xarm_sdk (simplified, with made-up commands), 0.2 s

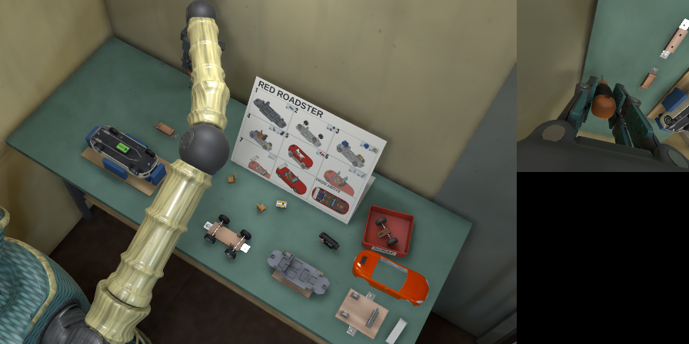R 943 40 954, 1 21 -98, -100 6 0, 28. Camera -39 -687 2355, 45 22 -87, 47 -88 1
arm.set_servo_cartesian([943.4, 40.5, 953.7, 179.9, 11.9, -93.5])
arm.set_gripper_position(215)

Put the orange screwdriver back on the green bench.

arm.set_servo_cartesian([942.7, 41.2, 925.3, 180.3, 12.5, -96.9])
arm.set_gripper_position(147)
